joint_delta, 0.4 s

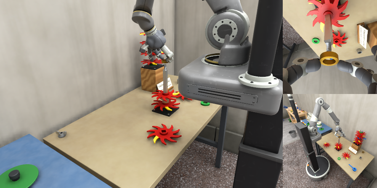R joints -6 23 -26 125 -45 46 22, 421 -257 309, -17 -47 -87, 90 -43 5, 31, tips 0 -30 158, 30 96 176, 0 25 160, -30 94 176. Torso joints 882. Base. Camera -100 721 601, 53 -75 -41, -83 -56 -6

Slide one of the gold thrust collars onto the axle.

R505537505500510463526485t500509496i500500500m500484493r500500500
